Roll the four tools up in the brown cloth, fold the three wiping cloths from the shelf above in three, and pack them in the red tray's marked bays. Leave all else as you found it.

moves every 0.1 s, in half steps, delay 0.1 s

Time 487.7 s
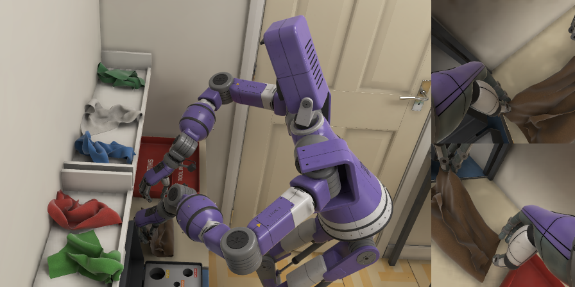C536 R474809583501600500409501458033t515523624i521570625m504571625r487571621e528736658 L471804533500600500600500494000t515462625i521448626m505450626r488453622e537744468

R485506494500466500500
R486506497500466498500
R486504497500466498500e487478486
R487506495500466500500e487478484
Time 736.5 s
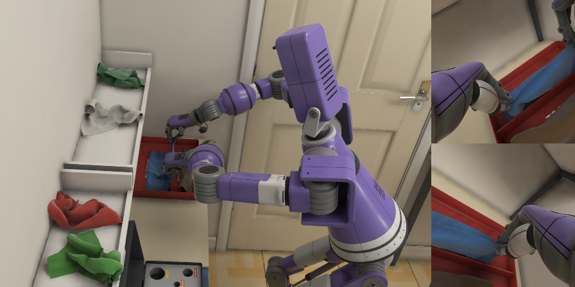C536 R483801660482598512404480518000t515539625i524549625m508550626r490543556e584736673 L485805612482597518596521481000t515459625i525451625m507454625r490457556e516741527

R485514500499500498500 L487510501501500496500
R484514500499500496500 L487510501501500496500
R482516499 L485512500
R481514501500500498500 L485512500499500498500
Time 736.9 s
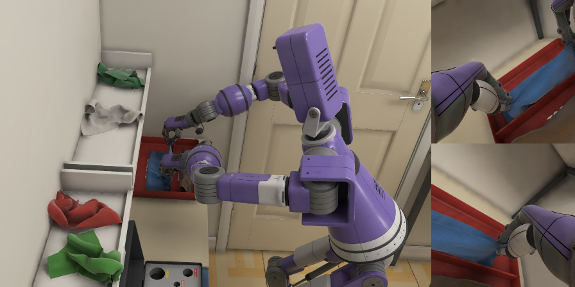C536 R480804660484598512403482518000t515539625i524549625m508550626r490543556e580737671 L483807612485597517596518481000t515459625i525451625m507454625r490457556e517742527

R482516499500500498500 L486512498499498496500
R484514500499500496500 L488512499
R484516500499500496500 L487512501500500498500
R482514499 L485512500499500498500
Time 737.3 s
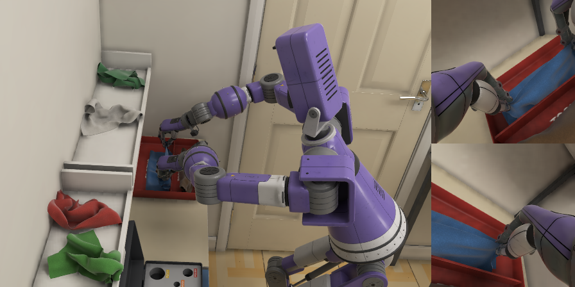C536 R477807660486598511403484518000t515539625i524549625m508550626r490543556e576738669 L480810612487598517597516482000t515459625i525451625m507454625r490457556e517743528

R482516499499500496500 L485510500499500496500e505514503
R484514500 L487510501499500496500e508518502
R482514499499500496500 L485510500499500498500e508518502
R484514500 L487510501499500498500e507516504
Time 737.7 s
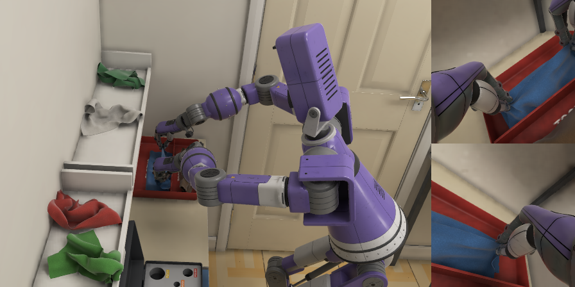C536 R473810660489599511403487519000t515539625i524549625m508550626r490543556e571739666 L477812612490598516597513482000t515459625i525451625m507454625r490457556e518745528

R484514500499500498500 L486510498499500498500e505514503
R484512500497500497500 L486510498499500498500e507514506
R482514499497500495500 L486510498499500498500e506514508
R482514499497500495500 L487510501499500498500e508514508
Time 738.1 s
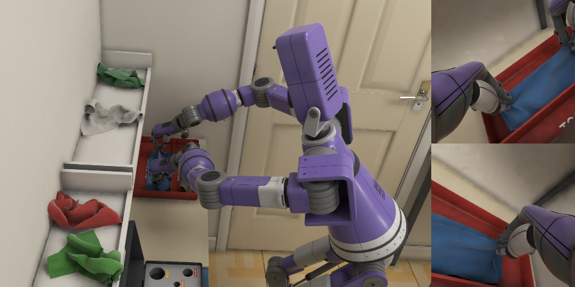C536 R470813660491599509402490519000t515539625i524549625m508550626r490543556e567741664 L474814612492599515598511481000t515459625i525451625m507454625r490457556e520748529

R484514500499500496500 L487512501497500497500e510514511
R482512499499500498500 L485510500497500497500e509512513
R482512497499500498500 L485510500499500496500
R484514500497500495500 L486510498499500496500
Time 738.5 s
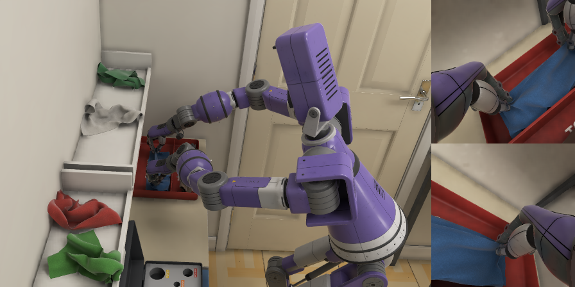C536 R466816660494600508402493519000t515540625i524549625m508550626r490543556e562742660 L472816612494599513598508481000t515459625i525451625m507454625r490457556e522751532

R486512498 L488508499
R487510501499500498500 L490506499498500500500
R492506500 L492504500498498500500
R494506500500500498500 L496504501
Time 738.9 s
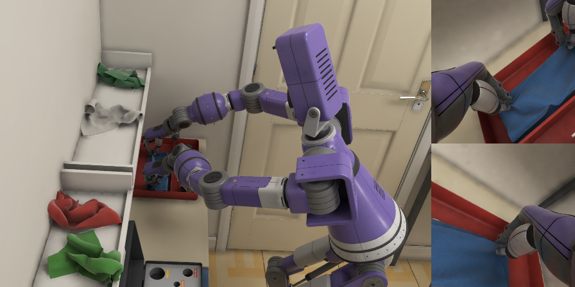C536 R463818659497600506402496519000t515540625i524549625m508550626r490543556e558743656 L469818612496599512598506481000t516459625i525451625m507454625r490457556e523752534

L498502501
hold
R500500500 L500500500
hold
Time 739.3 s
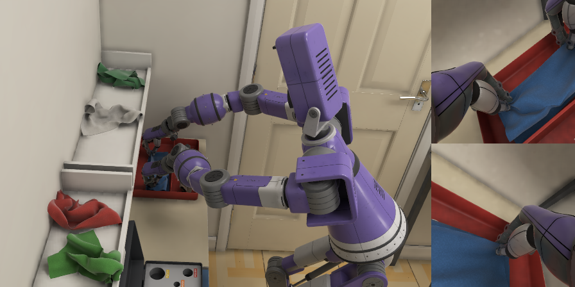C536 R463819659498600506402496519000t515540625i524549625m508550626r490543556e557744655 L468819612496599511598506482000t516459625i525451625m507454625r490457556e523752535

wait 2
R498500500498500500500 L496500499500502498500
L492500498499502496500
L490500498499500496500
R500500502 L492500500
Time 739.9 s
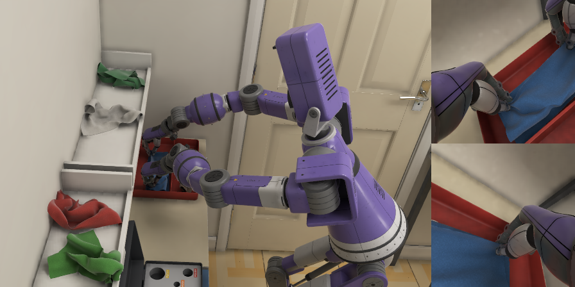C536 R462819659498600505402497519000t515540625i524549625m508550626r490543556e557744655 L468819612498599511598504481000t516459625i525451625m507454625r490457556e523751535

L494500499
hold
hold
hold
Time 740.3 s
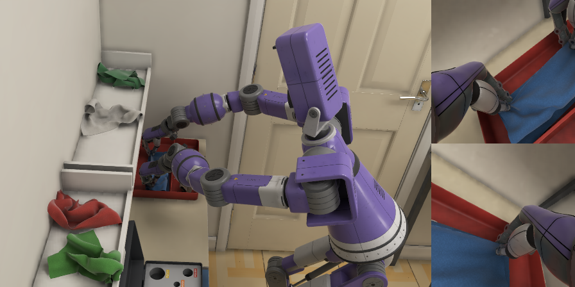C536 R462819660498600505402497519000t515540625i524549625m508550626r490543556e557744655 L467819612499599511598503481000t516459625i525451625m507454625r490457556e524751536

hold
R502500500500500502500t501512495i499496498m498497497r500499502 L498502500t501489495i497503499m499501498r500501502
Rt500497498i501511502m499509499r500498506 L496502499t500505499i500490501m500487502r500503506
Rt500487499i501517500m499517499r500499507 Lt499518500i500482501m500478501r500502506
R502500499t500484500i501518500m499518500r500500507 L496500499t499520500i501480499m500482501r500503507
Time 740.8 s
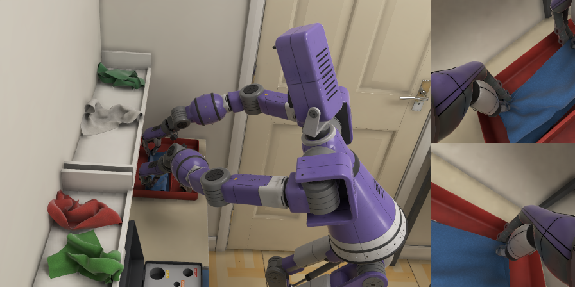C536 R462819660497600505402496519000t515539624i524554626m507554625r490541559e557744655 L466819612499599511598504481000t516460624i525446626m507448625r490459559e524751536

R502500499501500502500t500487501i499512499r500499505 Li499485499m499485500r500501506
Rt500495500i499505499m500504500 Lt500505500i499493499
R502502500i499501500 L498498500
L498500500
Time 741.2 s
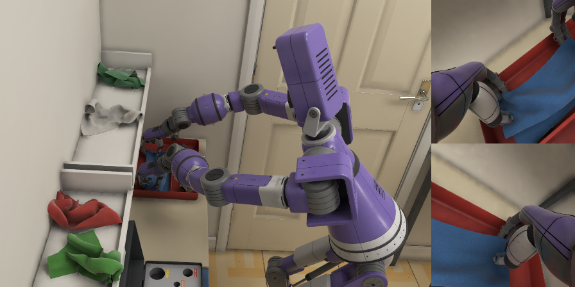C536 R463819659496600506402495519029t515525624i524569625m506569625r490540566e558744656 L466819612499599511598503481034t515478625i524429625m506429626r490460566e524751536

Li500501500
hold
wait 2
R500496500 L500498500
R498494501 L498496500
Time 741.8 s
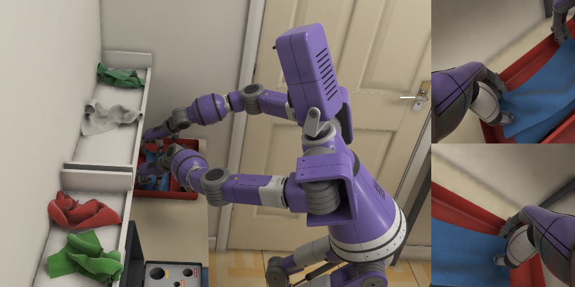C536 R463819659496600506402495519028t515525624i524569626m507569625r490540566e558744656 L465819612499599511598504481033t515477625i524429625m506429626r490460566e524751536

R497492503 L494492499
R496492501 L492490498
R495488503 L490488498
R493486502 L490488498
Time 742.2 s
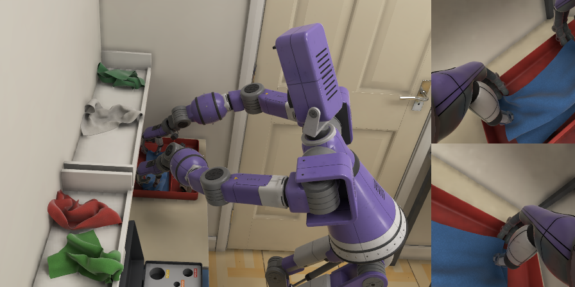C536 R462817660496600506402495519028t515525624i524569626m507569625r490540566e558743656 L464817611499599511598504481033t515477625i524429625m506429626r490460566e524751536

R491488502 L490488498
R491488502 L492488498
R491488502 L492490498
R491488502 L492490498500500502500
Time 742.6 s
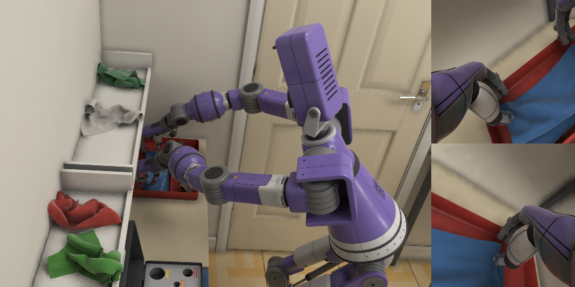C536 R461815660496600506402495519028t515525624i524569626m507569625r490540566e557742655 L463815611499599511598503481033t515477625i524429625m506429626r490460566e523749536

R491490502 L492490498
R493492502 L494490499
R496494501 L496492499
L498494500
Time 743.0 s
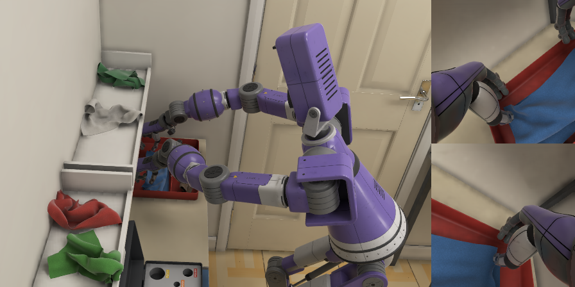C536 R459813661496600506402495519028t515525624i524569626m507569625r490540566e556742655 L461813611498599511598504481033t515477625i524429625m506429626r490460566e522748536

R498498500 L498498500
Re496492499
L500500502
hold
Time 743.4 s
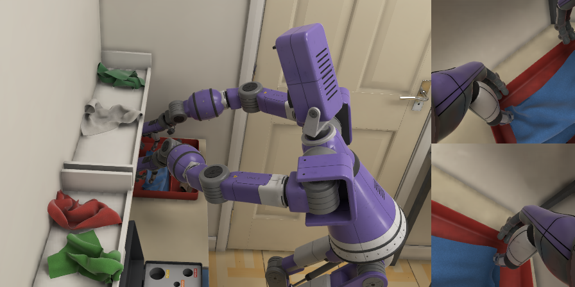C536 R459812661496600506402495519028t515525624i524569626m507569625r490540566e555741654 L461813610498599511598504481033t515477625i524429625m506429626r490460566e522748536

hold
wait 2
R504492501500498502500 L503492497500500502500
R508482500497498503500 L505482495499500504500
R513470499497500505500 L510470494498500508500
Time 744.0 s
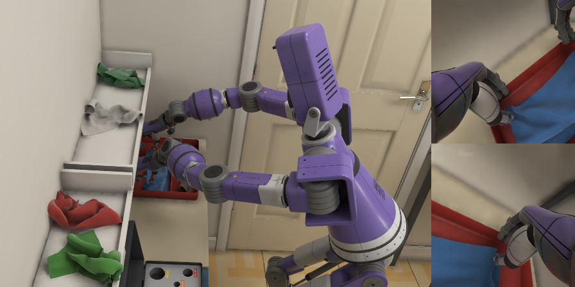C536 R459812661495600506402494518028t515525624i524569626m507569625r490540566e556740655 L461812610497599511598505481033t515477625i524429625m506429626r490460566e522748536

R517464498497500505500 L516462494498498508500
R524454496496500507500 L519454488498498508500e479476468
R528450495496500507500 L524450488497498505500
R533450494 L530450487497498505500
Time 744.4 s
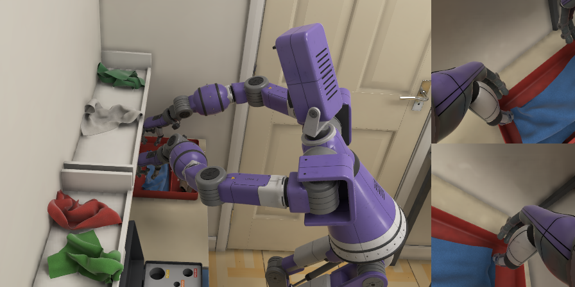C536 R462805660491600504402491518028t515525624i524569626m507569625r490540566e562737661 L464805609492599510598510482033t515477625i524429625m506429626r490460566e519745530

R533452492498500501500 L534452488495498503500
R535450490500500502500 L535450484495498503500
R536450489500498502500 L536450487496498501500
R538450489 L537452485496498501500e490472483
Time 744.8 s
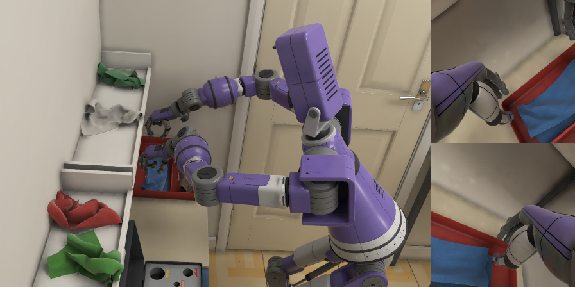C536 R469795659488599503403488519028t515525624i524569626m507569625r490540566e570733667 L470794606488599507598513483033t515477625i524429625m506429626r490460566e516740524

R535450490500500502500 L536452487496498501500e491470487
R531458491 L532458488495498503500e493474488
R525464492 L527466490496498501500
R520474495 L518474492
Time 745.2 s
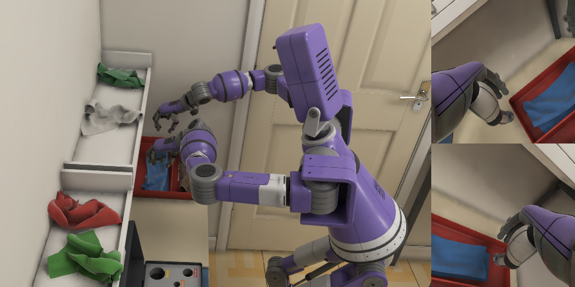C536 R476785656486599503403486518028t515525624i524569626m507569625r490540566e578729671 L477785603486599504598514484033t515477625i524429625m506429626r490460566e514735521

R513482497500500500500 L514482495498498500500
R507492498 L507490498
hold
L500500500
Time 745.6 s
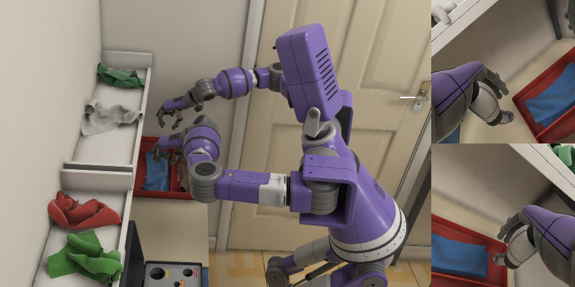C536 R479781655486599503403486518028t515525624i524569626m507569625r490540566e581728673 L480781601486599503598514485033t515477625i524429625m506429626r490460566e513733520

R500500500
R500498498 L500498500
R503486497e500490500 L503486495500500502500
R506472493500500502500e507482504 L505472489501498504500
R510452486501502504500 L509454482501498504500
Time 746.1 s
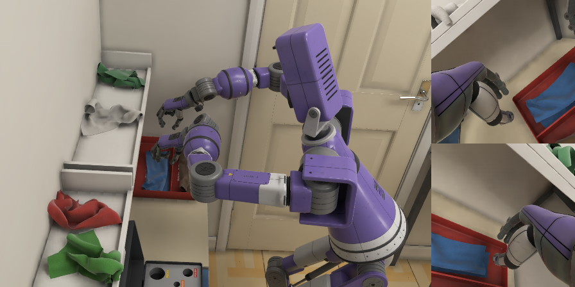C536 R479780655486599503403486518028t515525624i524569626m507569625r490540566e581727673 L480780601486599502598514485033t515477625i524429625m506429626r490460566e513733520

R514438479501504504500 L515442475501496504500
R515422475501504504500 L516426471500496506500e494456476
R517418475501504504500 L517422467500496506500
R515414473501504504500 L515416465499494506500
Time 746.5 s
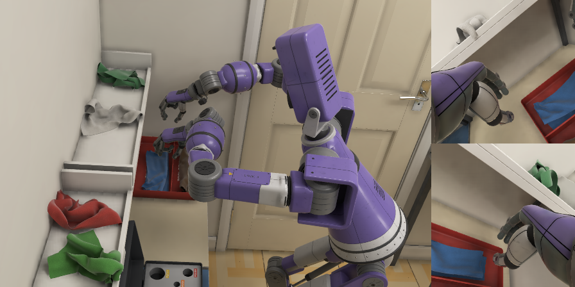C536 R482768652483599504404483520028t515525624i524569626m507568625r490540566e583723674 L483768597482598503597519488033t515477625i524429625m506429626r490460566e512727516

R511416472501502504500 L515418467499494506500
R505412470501502504500 L506414469500496508500
R499414473500502506500 L500416469500496506500e502450478
R489416472500502506500 L489414470499496506500
